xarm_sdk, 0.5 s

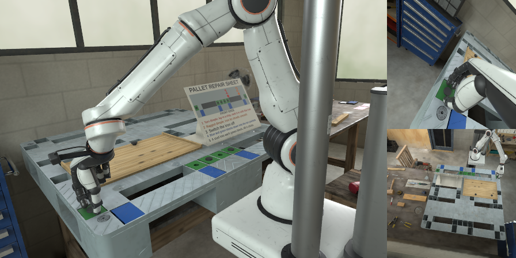R 450 398 1001, 0 0 -100, 100 1 0, 34, tips 21 36 176, 34 93 178, 9 90 177, -14 61 79, -31 59 72. Base. Camera -249 589 1396, 73 -62 -28, -66 -75 -6
arm.set_servo_cartesian([450.0, 397.6, 1000.7, 179.9, -0.1, 90.7])
arm.set_gripper_position(213)
arm.move_thumb(20.8, 36.2, 176.4)
arm.move_index(33.9, 92.7, 178.3)
arm.move_middle(9.0, 90.5, 177.2)
arm.move_ring(-14.2, 61.2, 79.3)
arm.move_little(-31.3, 59.1, 72.1)
base.move(0.0, 0.0, 0.0)

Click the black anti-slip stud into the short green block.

arm.set_servo_cartesian([425.8, 402.8, 1008.6, 179.8, -0.1, 90.7])
arm.set_gripper_position(211)
arm.move_thumb(21.0, 38.9, 176.3)
arm.move_index(33.9, 94.7, 178.3)
arm.move_middle(9.0, 93.5, 177.2)
arm.move_ring(-14.2, 56.6, 86.0)
arm.move_little(-30.2, 54.5, 78.7)
base.move(0.1, -0.1, 0.0)
